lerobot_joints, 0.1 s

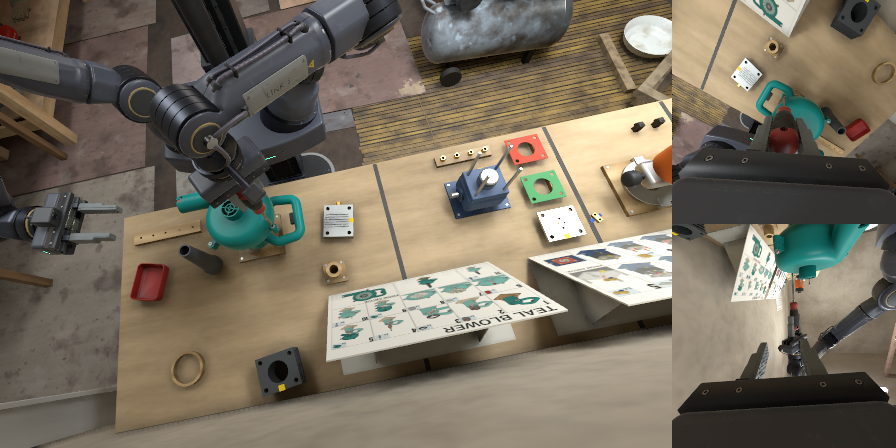R joints 52 22 27 106 54 83 -129, 405 -196 336, 18 98 -7, -98 18 -1, 45. L joints 9 37 64 83 -44 97 -96, 420 80 342, 0 0 -100, 47 -88 0, 32. Torso joints 526. Base. Camera 714 242 888, -36 -3 -93, 19 98 -10
{"right_j1.pos": 52.4, "right_j2.pos": 22.4, "right_j3.pos": 27.2, "right_j4.pos": 105.5, "right_j5.pos": 53.9, "right_j6.pos": 83.4, "right_j7.pos": -128.9, "right_grip.pos": 41, "left_j1.pos": 9.2, "left_j2.pos": 37.1, "left_j3.pos": 63.6, "left_j4.pos": 83.2, "left_j5.pos": -44.2, "left_j6.pos": 97.3, "left_j7.pos": -96.1, "left_grip.pos": 29, "t1.pos": 525.9, "forward.pos": 0.0, "left.pos": 0.0, "turn_left.pos": 0.0}

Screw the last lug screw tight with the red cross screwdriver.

{"right_j1.pos": 52.4, "right_j2.pos": 22.4, "right_j3.pos": 27.2, "right_j4.pos": 105.5, "right_j5.pos": 53.9, "right_j6.pos": 83.4, "right_j7.pos": -128.9, "right_grip.pos": 41, "left_j1.pos": 10.9, "left_j2.pos": 40.2, "left_j3.pos": 68.5, "left_j4.pos": 83.0, "left_j5.pos": -47.5, "left_j6.pos": 99.6, "left_j7.pos": -121.8, "left_grip.pos": 20, "t1.pos": 525.8, "forward.pos": 0.2, "left.pos": 0.2, "turn_left.pos": 0.0}
